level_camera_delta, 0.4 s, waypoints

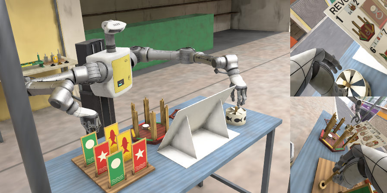R -296 603 1145, 6 100 0, 95 -6 31, 2, tips 17 41 134, 26 63 136, 6 57 136, -12 42 65. L 471 601 1392, 0 100 0, -28 0 96, 50, tips 13 -18 134, 26 -84 136, 7 -84 136, -11 -43 72. Base. Camera 728, -2 36 93, 100 7 0

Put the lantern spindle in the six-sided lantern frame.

R595455611500476500498t500504499i499496499m500500500r500500500 L500500500500500500499t500500500m500500500r500500500 B500500500
